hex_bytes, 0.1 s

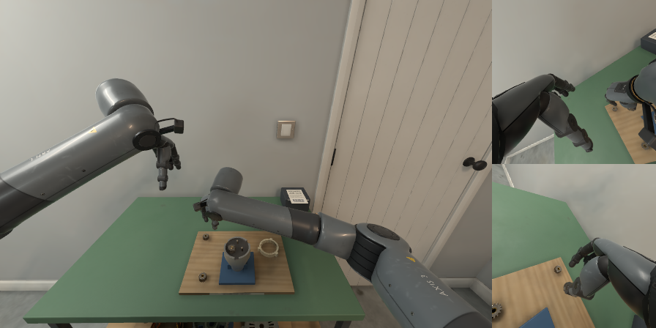R -122 434 488, 0 100 -1, -57 1 82, 19, tips 16 21 124, 26 71 125, 6 44 75, -13 40 66. L -215 225 441, 0 100 0, 12 0 -99, 96, tips 17 13 122, 29 -106 123, 6 -107 125, -18 -107 121. Base. Camera 564, 0 40 92, 100 0 0

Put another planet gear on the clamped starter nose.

8068A48EE80D7ED7BECC0800800800800800800800800800800800800800800800800800800000800800800800800800800800800800800800800800800
